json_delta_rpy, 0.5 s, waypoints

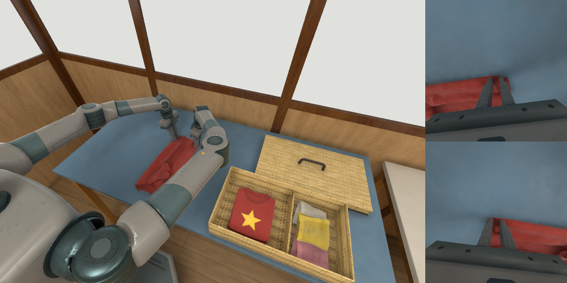R 771 -93 797, 1 16 -99, -100 4 0, 19. L 771 56 797, 0 -16 -99, 100 -3 1, 19. Base. Camera 64 -476 1658, 64 26 -72, 38 -93 1

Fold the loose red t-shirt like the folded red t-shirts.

{"right": {"position": {"x": -6.7, "y": -0.5, "z": -1.5}, "rotation": {"roll": -0.2, "pitch": 0.2, "yaw": 0.0}, "grip": 0.08}, "left": {"position": {"x": -6.0, "y": 0.5, "z": -1.3}, "rotation": {"roll": 0.0, "pitch": 0.1, "yaw": 0.0}, "grip": 0.09}, "base": {"forward": 0.0, "left": -0.5, "turn_left": 0.0}}
